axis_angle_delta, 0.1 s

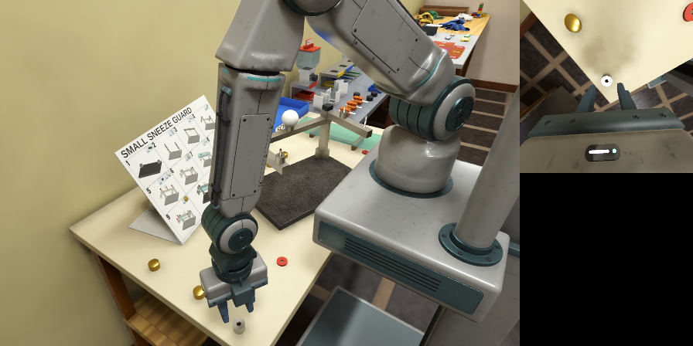R 230 384 67, 1 0 -100, -46 -89 -1, 40. Base. Camera -33 638 630, 51 -65 -56, -80 -61 -2

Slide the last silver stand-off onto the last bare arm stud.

position: 0.0 -0.1 -0.8
